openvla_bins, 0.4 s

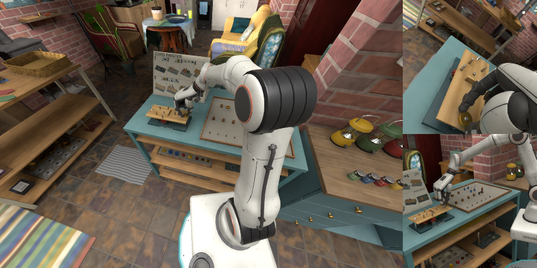R -94 -120 802, 0 62 79, -93 -29 23, 1, tips 5 52 177, 36 84 179, 9 63 99, -14 58 88, -30 57 79. Base. Head -6 51. Camera 645, 0 -62 -78

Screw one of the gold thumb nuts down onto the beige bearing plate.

128 128 128 128 128 128 0 135 127 127 122 130 128 128 128 128 128 128 128 128 128 128 128 128 128 128 128
